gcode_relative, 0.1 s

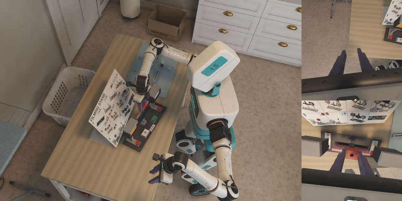R 436 -85 216, 0 0 -100, -55 -83 1, 39. L 429 428 380, 43 -8 -90, -20 -98 -1, 39. Base. Camera 507 923 1780, -7 -56 -83, -100 10 2

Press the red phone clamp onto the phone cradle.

T1 G91 G1 X-0.1 Y-0.1 Z-2.8 A0.0 B0.0 C0.0 S29.7
